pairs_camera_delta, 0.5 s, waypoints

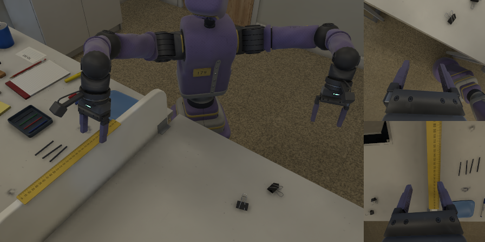R -220 29 792, -17 86 48, -85 -38 37, 53. L 418 -4 922, -13 92 37, -95 -22 21, 62. Camera 819, 0 -70 -72

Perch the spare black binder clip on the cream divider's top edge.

R: position x=+164 y=+14 z=+9 rotation rx=-5.0 ry=-17.3 rz=-16.2 grip=+3 | L: position x=+1 y=+0 z=+0
